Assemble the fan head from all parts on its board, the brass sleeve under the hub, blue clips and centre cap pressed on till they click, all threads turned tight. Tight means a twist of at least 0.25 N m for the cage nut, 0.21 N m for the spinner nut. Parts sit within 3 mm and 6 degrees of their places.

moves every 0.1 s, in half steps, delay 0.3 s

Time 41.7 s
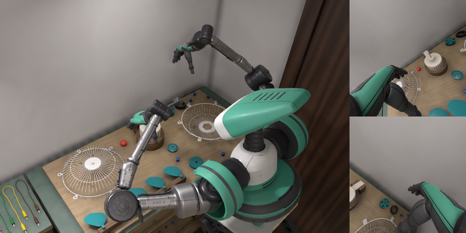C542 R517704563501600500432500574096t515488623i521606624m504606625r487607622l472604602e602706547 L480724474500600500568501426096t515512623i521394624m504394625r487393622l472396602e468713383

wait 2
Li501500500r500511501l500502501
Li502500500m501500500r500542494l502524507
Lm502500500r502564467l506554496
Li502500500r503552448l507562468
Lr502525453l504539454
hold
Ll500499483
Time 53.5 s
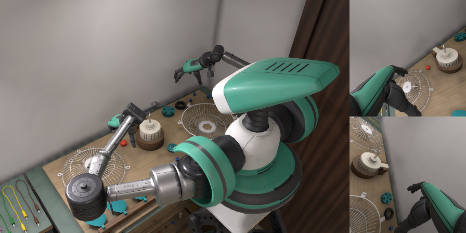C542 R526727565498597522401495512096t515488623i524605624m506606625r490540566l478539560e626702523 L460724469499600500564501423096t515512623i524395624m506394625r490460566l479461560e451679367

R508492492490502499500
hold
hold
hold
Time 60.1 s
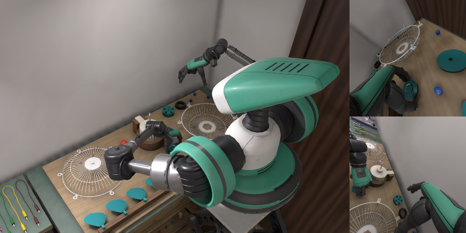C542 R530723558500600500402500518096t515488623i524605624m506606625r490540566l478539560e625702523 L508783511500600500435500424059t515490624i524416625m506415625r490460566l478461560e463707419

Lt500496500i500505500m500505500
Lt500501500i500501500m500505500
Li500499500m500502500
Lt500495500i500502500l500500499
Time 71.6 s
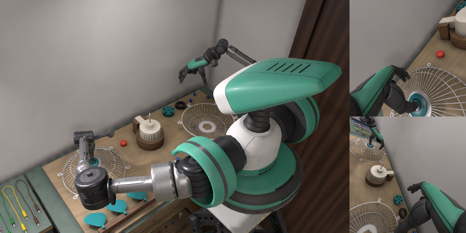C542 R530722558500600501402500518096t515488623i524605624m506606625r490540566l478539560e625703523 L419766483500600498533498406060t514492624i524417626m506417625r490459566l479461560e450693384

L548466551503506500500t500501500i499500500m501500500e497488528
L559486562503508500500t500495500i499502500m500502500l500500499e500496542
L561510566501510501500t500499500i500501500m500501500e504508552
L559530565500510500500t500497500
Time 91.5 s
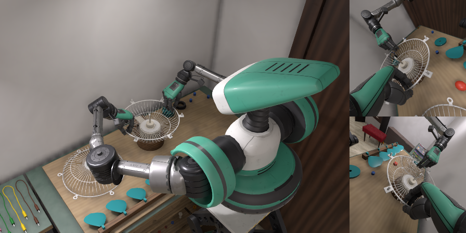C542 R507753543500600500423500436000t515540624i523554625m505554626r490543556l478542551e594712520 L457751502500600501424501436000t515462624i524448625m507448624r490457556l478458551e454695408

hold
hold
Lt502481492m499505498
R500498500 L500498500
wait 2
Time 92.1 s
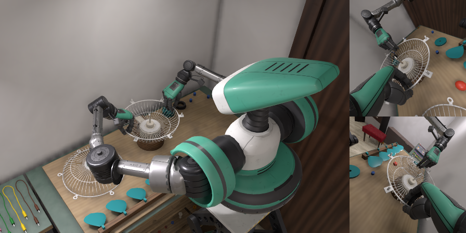C542 R507753543499600500423499436000t515540624i523554625m505554626r490543556l478542551e595712520 L456751502500600500424501436000t515462624i524448625m506448625r490457556l478458551e454695408

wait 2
R500502500t500510497i499496499m500495498 L501500499t501490497i499505498m500503499
R500504500t500501500i500499500m500499500 L501502499t501500500i500501500m500501500
R501506499500498497500t500499500i500501500m500501500 L501504499t500501500i500499500m500499500
Rt500499500i500502500m500502500 Lt500501500i500498500m500498500
R501504501t500498500i500503500m500503500 Lt500501500i500497500m500497500
Rt500497500i500503500m500503500 Lt500502500i500497500m500497500
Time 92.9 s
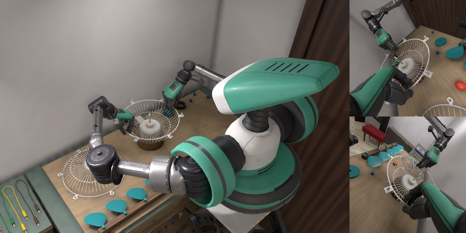C542 R507753543499600500423499436001t515538625i523554625m505554626r490543556l478542551e594712520 L457751502500600500424501436001t515464624i524447626m506448625r490457556l478458551e454695408

Rt500492499i500509499m500510499r500498503l501498502 Lt500509500i501489500m500489500r500500503l501502502
Rt500490499i500512499m500511499r500497504l500499503 Lt500510500i500488500m500488500r500501504l501503503
Ri500508500m501509499r500498506l501498506 Lt500507500r500503505l500502505
Rt500495500m501504500l500499504 Lr500502505
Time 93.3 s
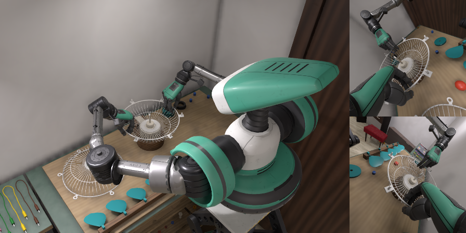C542 R507754543501600500424500435007t515536625i523558625m505558626r490543556l478542551e594712520 L457751502500600500423500436006t515465624i524444625m506444625r490457556l478458551e454695408

Rr500500503 Lr500500504l500500503
Rr500500502l500500502 Lr500499503
Rr500500502 Lr500500502l501500502
R500498500r500500502l501500502 Lr500500502
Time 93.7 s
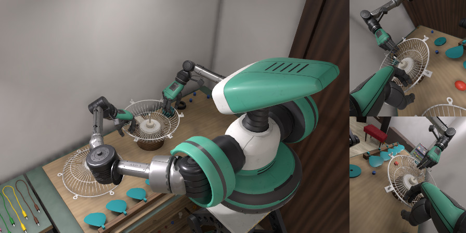C542 R507753543501600500424500435025t515527624i523568625m506568625r490540562l478540556e594712520 L457751502500600500423500436025t515474624i524433625m506433625r490460562l478461556e454695408

Rr500500502 L500498500l500500502
R500498500 Lr500501501
R500498500r500500501l500499501 L500496500r500501501l500500501
hold
R500498500
hold
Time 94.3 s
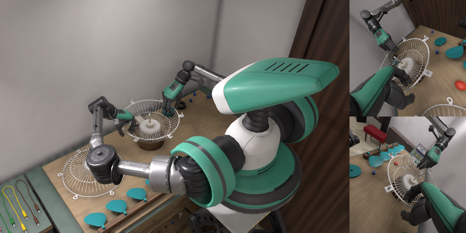C542 R507753544501600500424500435026t515526624i523567625m506568625r490540565l479540559e594712520 L457751502500600500423500436026t515474624i524433625m506433625r490459566l478461559e454695408

R501496499 L501498499
hold
R500494500 L500492500
R500486500 L500484500
R500476500 L500476500
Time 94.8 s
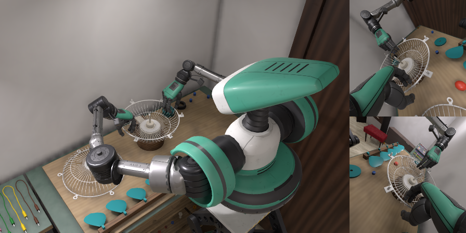C542 R507753543501600500424500435026t515526624i523567625m506568625r490540566l478539560e594712520 L457751502500600500423500436026t515474624i524433625m506433625r490460566l479461559e454695408

R500466500 L500466500
R501468499 L500468500
hold
hold
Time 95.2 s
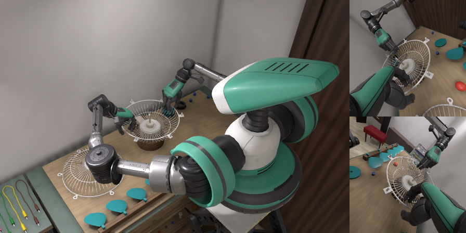C542 R507750544501600500424500435026t515526624i523567625m506568625r490540566l478539560e594711521 L457748502500600500424500436026t515474624i524433625m506433625r490460566l479461559e454694407

R500500500
hold
R501494504500504500500t500493500i500506500m500506500 L499492496500498500500
R503482511500508500500t500488500i500512500m500512500 L493480490500494500500
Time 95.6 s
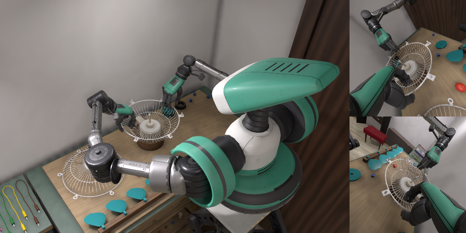C542 R507746543501600500424500435026t515526624i523567625m506568625r490540566l478539560e594710521 L457744502500600500424500436026t515474624i524433625m506433625r490460566l479461559e453693407

R507476527500516500500t500483500i500516500m500516500 L480468480500488500500
R511476542500526500500t500482500i500518500m500517500 L465462465500480500500
R514482554500532500500t500486500i500513500m500513500 L453458453500472500500
R514488557501534501500 L449456446500470500500e486474429
R514492559501536501500 L448458445500470500500
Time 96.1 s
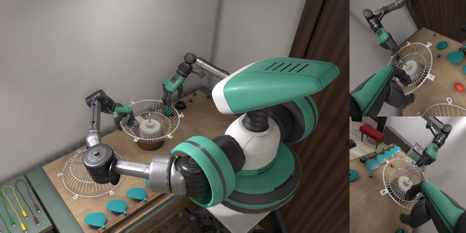C542 R508743546501600500420500440047t515516624i523578625m506579625r490540566l478539560e595709522 L454740500500600500427500432026t515474624i524433625m506433625r490460566l479461559e452691404

R516498561500536500500 L446462446500468500500
R516506558500536500500 L448478448499470499500
R513514552500536500500 L448500448499472499500
R511524545500536500500 L456514456500476500500
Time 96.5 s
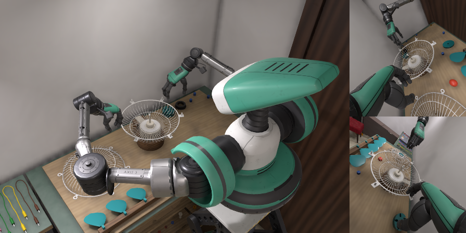C542 R511740558500600500408500462074t515502624i523591625m506591625r490540566l478539560e598707523 L444731489500600501443500418026t515474624i524433625m506433625r490460566l479461559e449687390

R510532541501534501500 L469516469499482501500
R510538538501534501500 L483510483499490501500
R508544537500536500500 L494506492
R508550534500536500500
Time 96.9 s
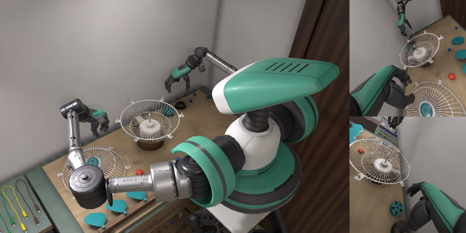C542 R514743570500600499401500488074t514502624i523591625m506591625r490540566l478539560e600707524 L433730478500600500461500408026t515474624i524433625m506433625r490460566l479461559e449686378

R507554530500536500500 L500500500
R507554527501536499500
R506554525503536500500
R507556527501536501500
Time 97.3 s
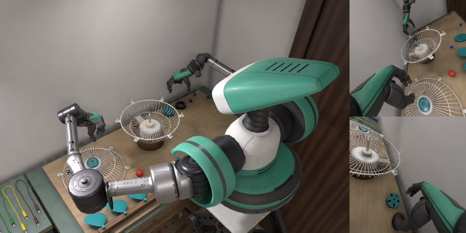C542 R516753578500600499401500514074t514502624i523591625m506591625r490540566l478539560e602710522 L431732476500600500465500406026t515474624i524433625m506433625r490460566l479461559e449686376

R507558527500534500500e496510493
R506554528500534500500
R504552527501534501500
R504546521501530501500
